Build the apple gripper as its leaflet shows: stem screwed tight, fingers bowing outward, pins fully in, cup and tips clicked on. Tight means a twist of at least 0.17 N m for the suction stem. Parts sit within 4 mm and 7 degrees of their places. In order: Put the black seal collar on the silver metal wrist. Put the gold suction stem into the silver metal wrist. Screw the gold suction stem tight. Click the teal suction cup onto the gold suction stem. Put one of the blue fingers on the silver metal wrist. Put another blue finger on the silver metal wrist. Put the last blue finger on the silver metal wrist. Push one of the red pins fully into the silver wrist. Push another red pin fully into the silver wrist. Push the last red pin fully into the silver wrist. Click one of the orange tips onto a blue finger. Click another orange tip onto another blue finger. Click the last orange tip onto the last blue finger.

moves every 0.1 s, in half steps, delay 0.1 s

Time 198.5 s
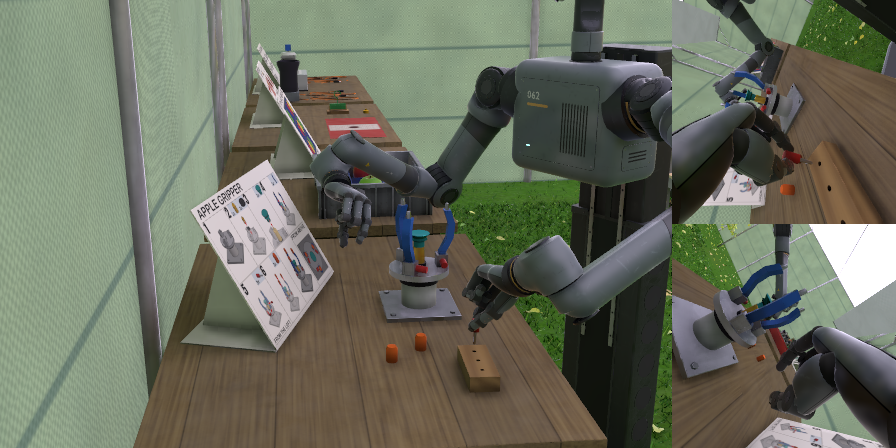C518 R507629647486578438555454430016t516524623i526569625m506544575r487540566e563627744 L559643569450585516504521402000t514464623i524443625m506455564r486458556e658578564

R500478500 L500476500
R500458500 L500458500t508481493
R500438500e479492492 L500446502
R500420500e473486488 L500450502
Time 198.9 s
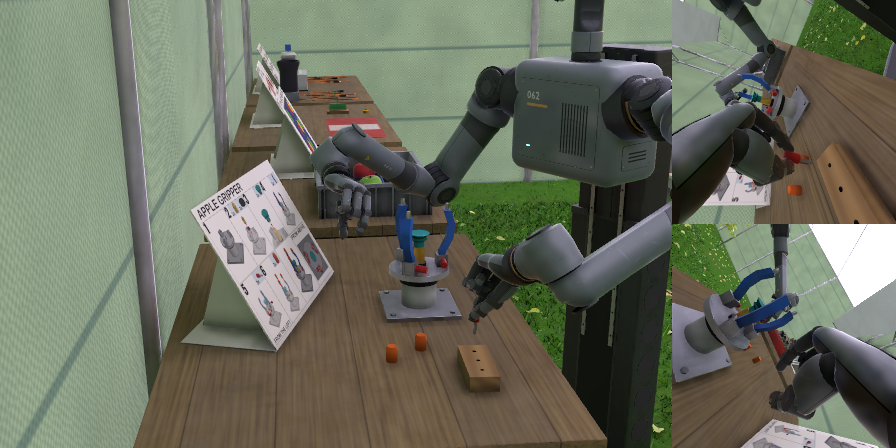C518 R507621647486578438555454430016t516524623i526569625m506544575r487540566e560626744 L559635569450585516504521402000t515464623i524442625m506455564r486458556e659574563

R500410500e465480489 L500466500
R500406500e459476489 L502484500
R500404498e457474487
R500406498e457470485 L500500500
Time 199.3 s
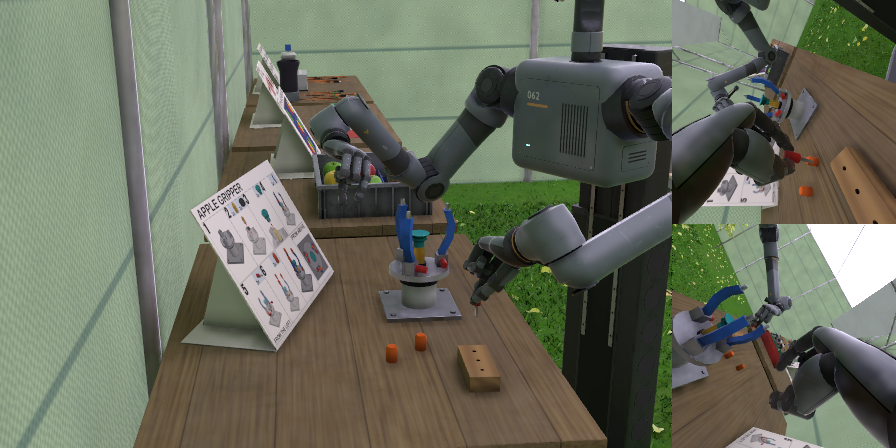C518 R507601647486578439555454430016t516524623i526569625m506544575r487540566e552622741 L560631569450585516504521402000t516464623i524442625m506455564r486458556e660572563

R498404500e457466483
R500416500
R500428500
R500452500
